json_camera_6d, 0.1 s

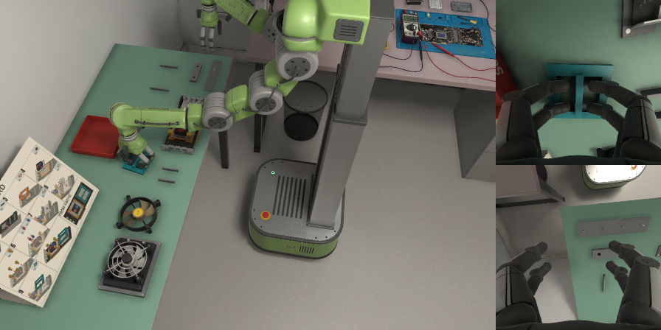R -151 -527 1818, 0 58 82, -24 79 -56, 92, tips 19 -54 147, 18 54 147, -18 54 147, -18 -54 146. L -401 -13 1592, 0 58 82, 93 30 -21, 24, tips 18 20 131, 18 -20 131, -18 -20 131, -18 20 131. Base. Camera 1295, 0 -58 -82
{"right": {"position": [-0.151, -0.527, 1.818], "rotation": [0.970, 0.199, -0.138, -0.242, 0.792, -0.560], "gripper": 0.092, "thumb": [0.019, -0.054, 0.147], "index": [0.018, 0.054, 0.147], "middle": [-0.018, 0.054, 0.147], "ring": [-0.018, -0.054, 0.146]}, "left": {"position": [-0.401, -0.013, 1.592], "rotation": [0.368, -0.759, 0.536, 0.930, 0.302, -0.211], "gripper": 0.024, "thumb": [0.018, 0.020, 0.131], "index": [0.018, -0.020, 0.131], "middle": [-0.018, -0.020, 0.131], "ring": [-0.018, 0.020, 0.131]}, "base": [0.000, 0.000, 0.000]}

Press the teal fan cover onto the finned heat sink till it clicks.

{"right": {"position": [-0.151, -0.527, 1.818], "rotation": [0.970, 0.199, -0.139, -0.242, 0.792, -0.561], "gripper": 0.092, "thumb": [0.019, -0.054, 0.147], "index": [0.018, 0.055, 0.146], "middle": [-0.018, 0.055, 0.146], "ring": [-0.018, -0.054, 0.146]}, "left": {"position": [-0.402, -0.013, 1.592], "rotation": [0.370, -0.758, 0.537, 0.929, 0.304, -0.211], "gripper": 0.014, "thumb": [0.018, 0.015, 0.131], "index": [0.018, -0.015, 0.131], "middle": [-0.018, -0.015, 0.131], "ring": [-0.018, 0.015, 0.131]}, "base": [0.000, 0.000, 0.000]}
